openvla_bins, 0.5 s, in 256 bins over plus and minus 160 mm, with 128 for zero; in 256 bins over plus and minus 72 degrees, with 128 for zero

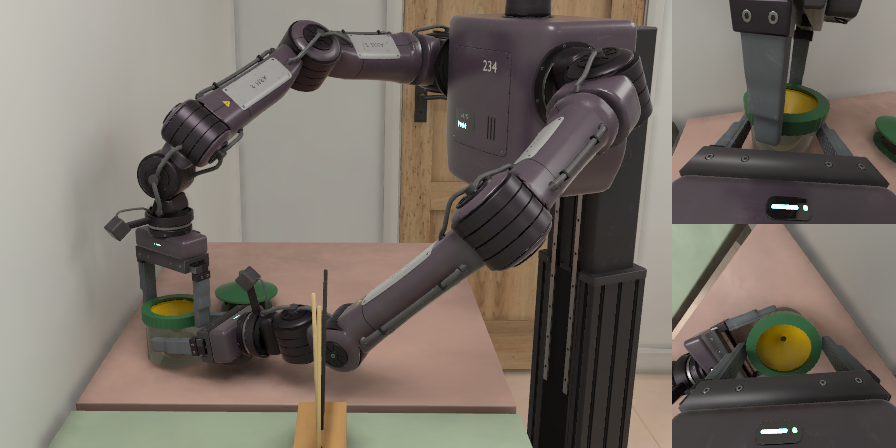R -241 126 1251, 0 96 29, -77 -18 61, 108. L -235 163 1259, -89 4 45, 43 -26 87, 89. Base. Camera 1406, 0 -96 -28

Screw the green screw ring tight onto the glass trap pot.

128 128 128 127 93 118 250 128 128 128 128 128 128 192 128 128 128
